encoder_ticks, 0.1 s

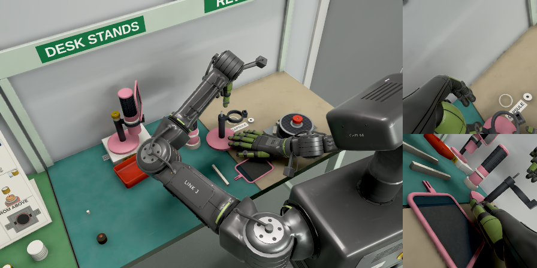R joints 53 32 -75 127 15 -68 51, 421 19 764, 31 16 -94, 72 60 34, 30, tips 56 104 75, 27 143 97, 4 155 100, -17 145 98, -40 122 85. L joints 89 27 -64 95 60 -94 56, 549 78 959, 1 -4 -100, -100 9 -1, 35, tips 15 -22 125, 24 -72 125, 6 -72 126, -10 -41 62, -21 -40 55. Torso joints 261. Base. Camera -218 433 1647, 67 -24 -71, -38 -92 -4
2647,2414,1196,3497,2221,1276,2630,30,56,104,75,27,143,97,4,155,100,-17,145,98,-40,122,85,3066,2358,1318,3134,2727,979,2683,35,15,-22,125,24,-72,125,6,-72,126,-10,-41,62,-21,-40,55,261,0,0,2048

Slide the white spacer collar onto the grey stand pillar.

2660,2401,1183,3467,2285,1247,2612,16,56,104,75,26,132,108,9,124,124,-17,145,98,-39,122,86,3063,2303,1328,3012,2775,1074,2474,35,15,-22,125,24,-73,125,6,-72,126,-10,-41,63,-20,-39,58,261,0,0,2048
